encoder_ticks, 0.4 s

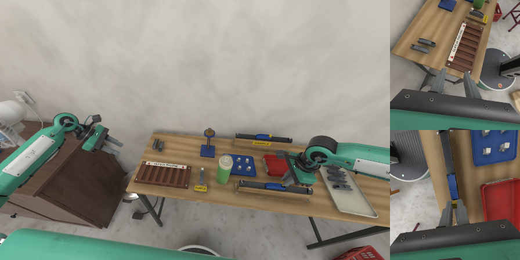R joints 102 68 -124 122 -95 65 -37, 452 -330 121, -1 8 -100, 100 0 -1, 11. L joints 8 62 -3 104 -79 84 -64, 501 404 167, 11 -63 -77, -98 -18 0, 38. Torso joints 685. Base. Camera 136 10 680, 71 8 -70, 11 -99 0
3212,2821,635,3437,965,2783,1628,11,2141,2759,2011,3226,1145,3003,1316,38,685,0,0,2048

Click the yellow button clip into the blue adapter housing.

3205,2825,632,3433,954,2780,1630,0,2141,2759,2011,3226,1145,3003,1316,38,685,0,0,2048
